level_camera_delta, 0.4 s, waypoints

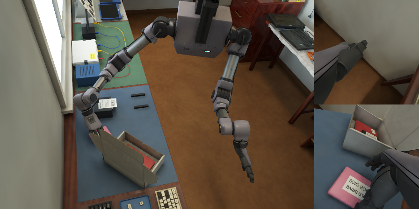R -258 1180 809, 6 100 4, 59 0 -81, 96, tips 15 -11 123, 26 104 124, 5 105 125, -16 106 121, -40 101 104. L 435 1030 497, -52 71 -48, -86 -42 30, 29, tips 55 -104 74, 30 -143 97, 5 -153 102, -20 -145 97, -44 -120 88. Base. Camera 1989, 5 75 66, 100 -7 0

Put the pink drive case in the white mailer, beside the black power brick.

R500534502t500500500i500500500m500500500r500500500l500500500 L500500500i500501501m500500499r500500500l500498497 B500500500
